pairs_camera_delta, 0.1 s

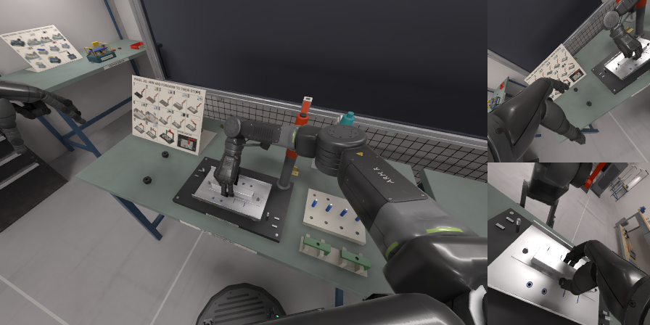R -41 96 650, 2 68 74, -38 69 -62, 30, tips 15 23 125, 24 69 126, 6 68 126, -10 41 58, -22 41 53. L -426 -68 393, 0 68 74, -44 66 -61, 96, tips 15 12 123, 23 -106 124, 6 -106 125, -10 -40 66, -21 -39 60. Base. Head -9 47. Camera 614, 0 -68 -73

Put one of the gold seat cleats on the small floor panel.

R: position x=+0 y=+0 z=+0 grip=-1 thumb thumb_x=+0 thumb_y=+0 thumb_z=+0 index index_x=+0 index_y=+0 index_z=+0 middle middle_x=+0 middle_y=+0 middle_z=+0 ring ring_x=+0 ring_y=-1 ring_z=+5 little little_x=+1 little_y=-2 little_z=+4 | L: position x=+0 y=+0 z=+0 rotation rx=+0.0 ry=-0.1 rz=+0.1 thumb thumb_x=+0 thumb_y=+0 thumb_z=+0 index index_x=+0 index_y=+0 index_z=+0 middle middle_x=+0 middle_y=+0 middle_z=+0 ring ring_x=+0 ring_y=+0 ring_z=+0 little little_x=+0 little_y=+0 little_z=+1 | base forward=+0 left=+0 turn_left=+0.0
